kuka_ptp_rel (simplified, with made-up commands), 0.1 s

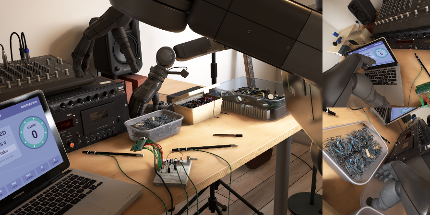R joints 64 83 -67 96 108 -47 -55, 479 -431 23, 12 -10 -99, 60 80 -1, 53, tips 14 13 125, 20 81 125, 4 81 125, -12 82 121, -28 83 109. L joints 126 11 -89 94 79 -90 84, 501 -52 286, 0 0 -100, -100 0 0, 96, tips 15 12 123, 21 -106 124, 4 -106 125, -13 -107 122, -28 -104 102. Torso joints 179. Camera 324 667 442, 9 -94 -33, -100 -7 -7

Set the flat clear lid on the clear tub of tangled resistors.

R: PTP_REL {A1 -0.30, A2 0.67, A3 -0.16, A4 1.53, A5 -0.53, A6 0.74, A7 1.00}
R: GRIP(53.2)
